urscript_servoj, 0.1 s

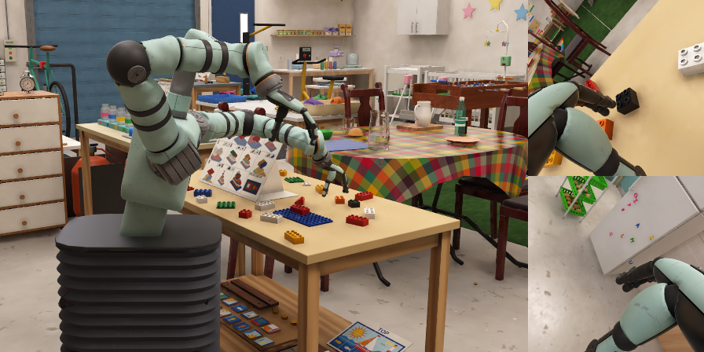R joints 50 147 -5 131 141 -79 87, 372 -311 342, 0 0 -100, 91 -42 0, 81, tips 13 -10 103, 18 89 104, 3 90 105. L joints 74 74 -64 106 78 -95 116, 586 327 61, -1 1 -100, -84 -55 0, 81, tips 13 11 103, 18 -89 104, 3 -90 105. Torso joints 158. Base. Camera 220 -1742 563, 6 98 -21, 100 -6 0
servoj([0.8751, 2.5613, -0.0937, 2.2838, 2.4631, -1.3780, 1.5203]) # right
rq_move(0) # right
set_thumb([0.013, -0.010, 0.103]) # right
set_index([0.018, 0.089, 0.104]) # right
set_middle([0.003, 0.090, 0.105]) # right
servoj([1.2931, 1.2945, -1.1209, 1.8469, 1.3589, -1.6610, 2.0265]) # left
rq_move(0) # left
set_thumb([0.013, 0.011, 0.103]) # left
set_index([0.018, -0.089, 0.104]) # left
set_middle([0.003, -0.090, 0.105]) # left
set_torso([0.158])
set_base([0.000, 0.000, 0.0000])

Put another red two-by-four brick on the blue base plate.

servoj([0.8735, 2.5612, -0.0932, 2.2836, 2.4630, -1.3779, 1.5203]) # right
servoj([1.2963, 1.2336, -1.1016, 1.6331, 1.3183, -1.5631, 1.8741]) # left
